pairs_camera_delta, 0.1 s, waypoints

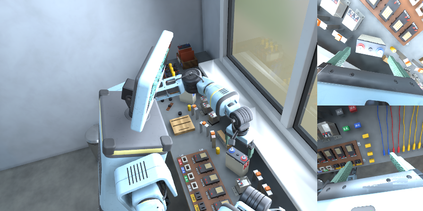R 303 430 833, 15 74 66, 22 62 -75, 110. L 370 199 1137, 16 74 65, -63 -43 64, 110. Base. Camera 1113, -15 -74 -65

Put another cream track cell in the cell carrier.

R: position x=+0 y=+0 z=+0 rotation rx=-0.5 ry=+0.2 rz=+0.0 | L: position x=+0 y=+2 z=+3 rotation rx=+0.0 ry=+0.3 rz=+0.2 | base forward=+0 left=+0 turn_left=+0.0
